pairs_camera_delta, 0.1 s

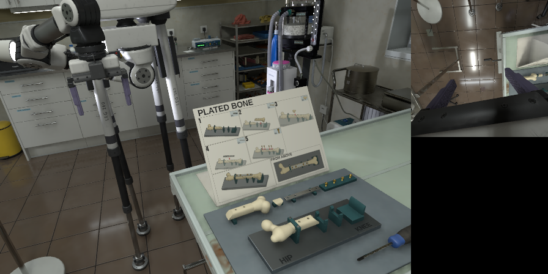R -263 -84 708, 8 89 45, 90 -25 35, 110. Base. Camera 552, -7 -89 -45

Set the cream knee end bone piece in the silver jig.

position x=+0 y=+0 z=+0 rotation rx=+0.0 ry=+0.0 rz=+0.1 | base forward=+16 left=+32 turn_left=+0.0
